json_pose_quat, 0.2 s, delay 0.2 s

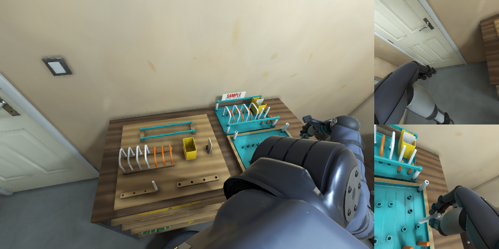R 69 -779 159, 1 1 -100, 44 -90 -1, 3, tips 15 37 125, 24 55 125, 7 55 125, -10 39 63, -22 39 57. L 392 317 430, 0 0 -100, -100 0 0, 96, tips 15 12 123, 21 -106 124, 4 -106 125, -13 -107 122, -28 -104 102. Base. Head -41 49. Camera 108 -52 758, 50 -44 -75, -66 -75 0
{"right": {"position": [0.069, -0.779, 0.159], "rotation": [0.004, -0.974, -0.225, -0.005], "gripper": 0.003, "thumb": [0.015, 0.037, 0.125], "index": [0.024, 0.055, 0.125], "middle": [0.007, 0.055, 0.125], "ring": [-0.010, 0.039, 0.063], "little": [-0.022, 0.039, 0.057]}, "left": {"position": [0.392, 0.317, 0.430], "rotation": [0.000, 0.707, -0.707, 0.000], "gripper": 0.096, "thumb": [0.015, 0.012, 0.123], "index": [0.021, -0.106, 0.124], "middle": [0.004, -0.106, 0.125], "ring": [-0.013, -0.107, 0.122], "little": [-0.028, -0.104, 0.102]}, "base": [0.000, 0.000, 0.000], "head": [-0.722, 0.850]}

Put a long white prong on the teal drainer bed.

{"right": {"position": [0.061, -0.784, 0.141], "rotation": [0.001, -0.975, -0.221, -0.001], "gripper": 0.000, "thumb": [0.015, 0.040, 0.124], "index": [0.023, 0.054, 0.125], "middle": [0.007, 0.053, 0.125], "ring": [-0.010, 0.040, 0.063], "little": [-0.021, 0.039, 0.058]}, "left": {"position": [0.392, 0.317, 0.429]}}
